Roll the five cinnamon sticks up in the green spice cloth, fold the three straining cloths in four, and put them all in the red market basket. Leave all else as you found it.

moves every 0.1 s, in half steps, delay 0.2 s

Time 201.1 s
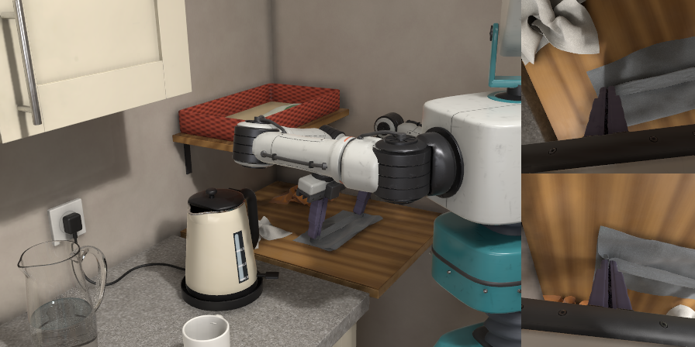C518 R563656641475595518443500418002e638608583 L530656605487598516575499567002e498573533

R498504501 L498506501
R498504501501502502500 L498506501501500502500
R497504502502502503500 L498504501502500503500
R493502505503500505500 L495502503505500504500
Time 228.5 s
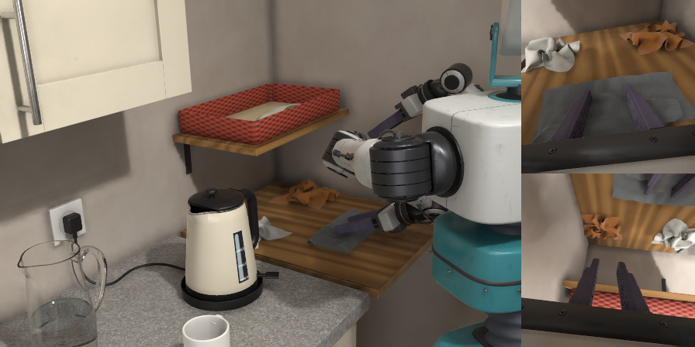C518 R573600639439562550437500422031e655617583 L551657621426542554559500581058e544587557

L500504500499500498497
hold
hold
L500504500499500498508
L500504500499500498497
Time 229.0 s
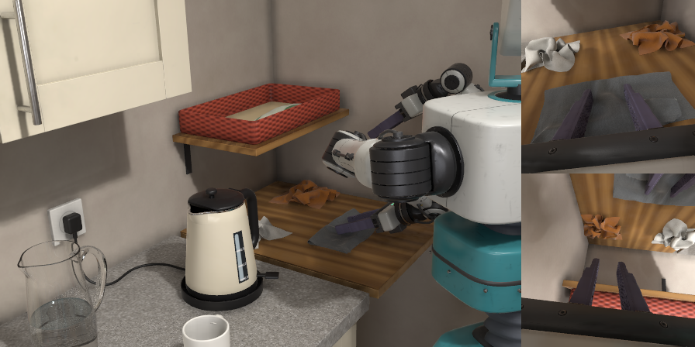C518 R573600639439562550437500422031e655617583 L551657621426542553559500581050e544587557

hold
hold
L499504498499500498497
hold
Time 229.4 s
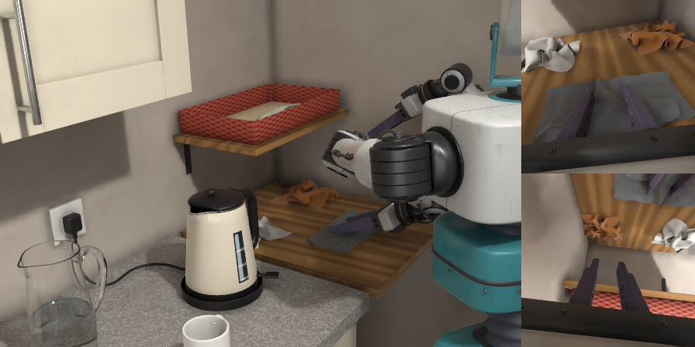C518 R573600639439562550437500422031e655617583 L551657621427542553559500581049e544587557

L500504500499500498497
hold
L500504500500500500497
hold
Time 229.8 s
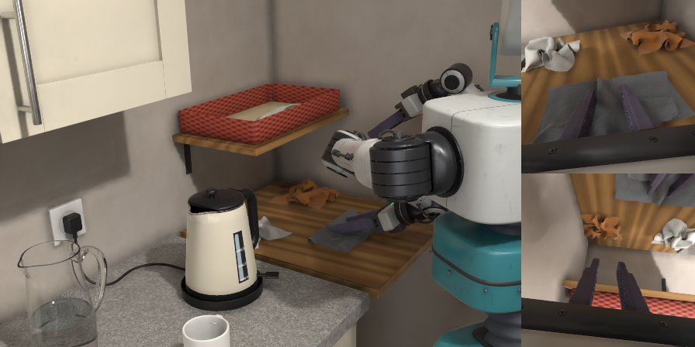C518 R573600639439562550437500422031e655617583 L551657621427542553559500581043e544587557

L500504500499500498497
hold
L500504500499500498497
hold
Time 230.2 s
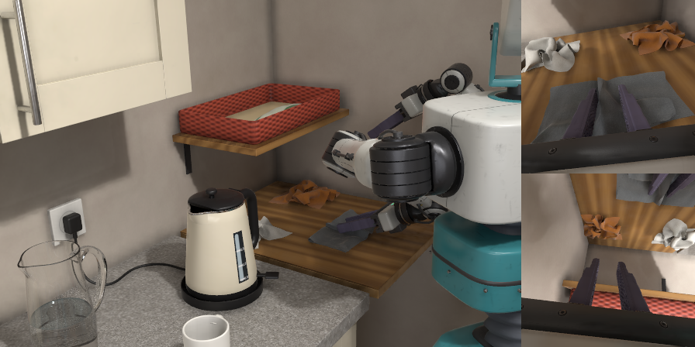C518 R573600639439562550437500422031e655617583 L551657621427542553559500581037e544587557

L500504500499500498497
hold
L500504500500500500497
hold
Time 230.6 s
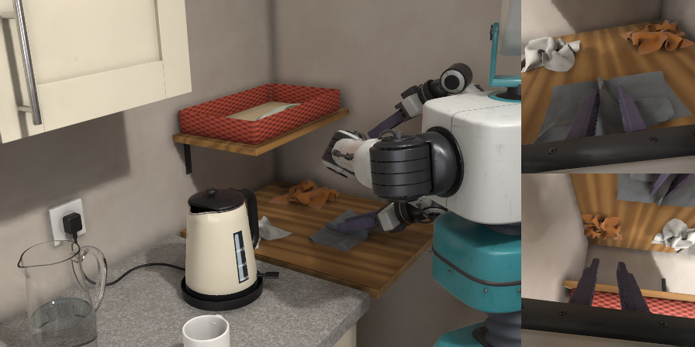C518 R573600639439562550437500422031e655617583 L551657621427542553559500581031e544587557

L499504498499500498497
hold
L500504500499500498497
hold
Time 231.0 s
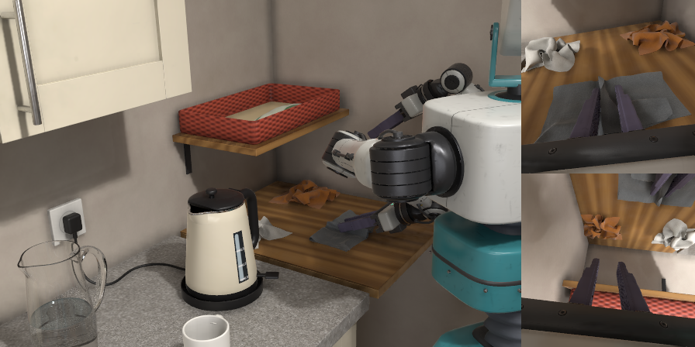C518 R573600639439562550437500422031e655617583 L551657621427542553559500581026e544587557

L502504499499500498497
hold
L500504500499500498497
hold
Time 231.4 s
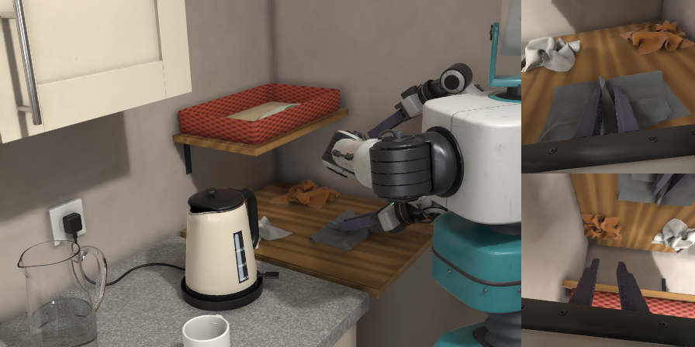C518 R573600639439562550437500422031e655617583 L551657621427542553559500581020e544587557

L500504500500502500497
hold
L500504500497500499497
hold
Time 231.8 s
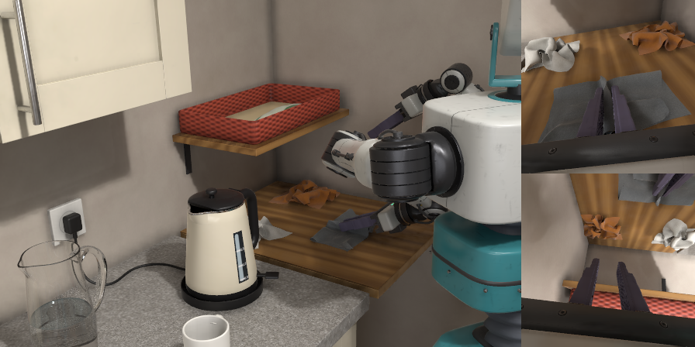C518 R573600639439562550437500422031e655617583 L551657621427542554559500581014e544587557

L500504500499500498497
hold
hold
hold
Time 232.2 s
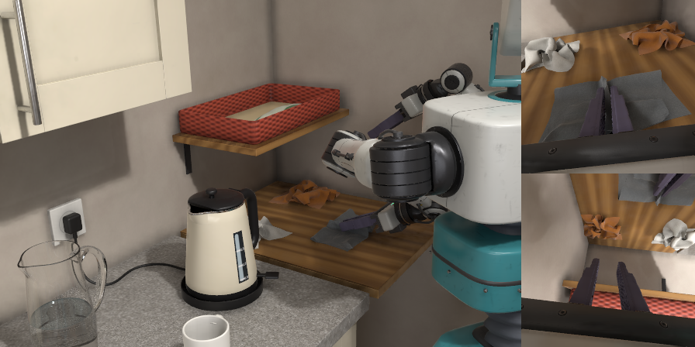C518 R573600639439562550437500422031e655617583 L551657621427542554559500581010e544587557

hold
L500504500499500498496
L500504500499500498508
L500504500500500500508
hold
L499504498499500498508
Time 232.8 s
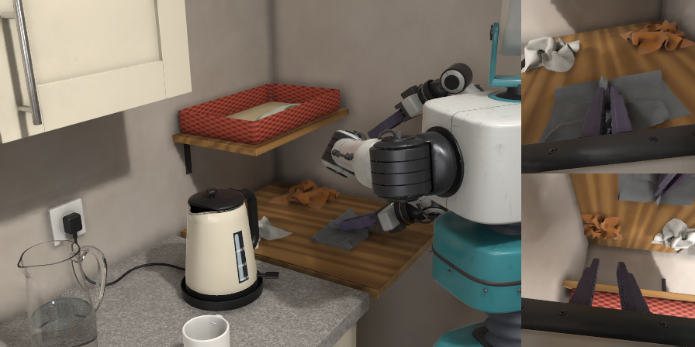C518 R573600639439562550437500422031e655617583 L551657621427542554559500581009e544587557

hold
hold
L502504499497500499506
hold
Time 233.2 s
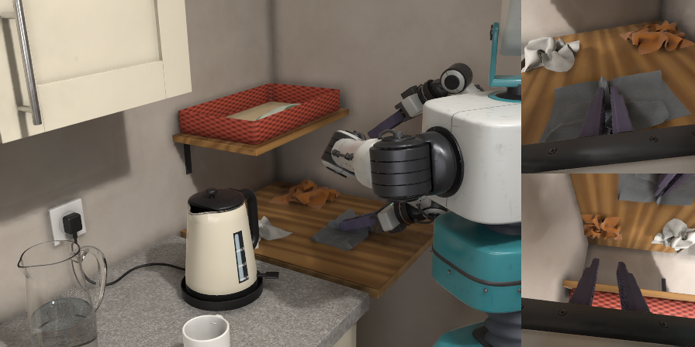C518 R573600639439562550437500422031e655617583 L551657621427542554559499581010e544587557

hold
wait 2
L500504500500500500500
hold
hold
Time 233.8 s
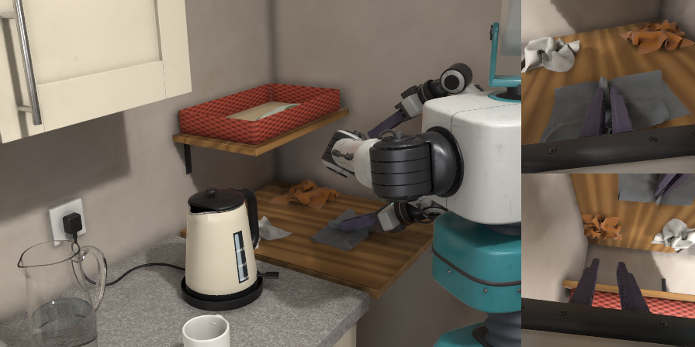C518 R573600639439562550437500422031e655617583 L551657621427542553559500581010e544587557

L499492498499502498500
L499480498
L500470500500502500500
L500468500500502500500
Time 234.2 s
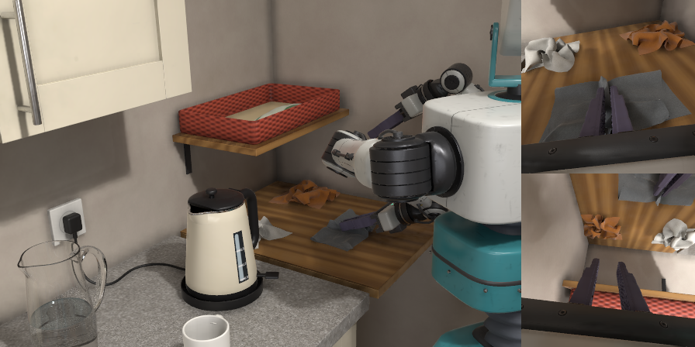C518 R573600639439562550437500422031e655618583 L551657621427542554560500580010e544587557

L497468499500502500500
L497466499500504500500
L498460497500506500500
L494454495500506500500e480448499
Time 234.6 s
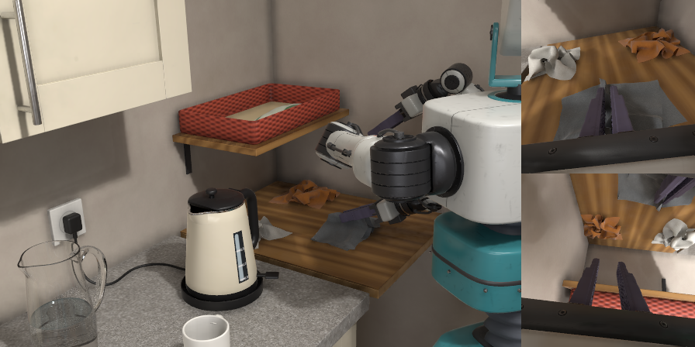C518 R573600639439562550437500422031e655617583 L551650621428542555561500579010e541582558

L490452492499506498500e483436500
L487452492499506498500e477440494
L487452492497506499500
L487452492498506501500
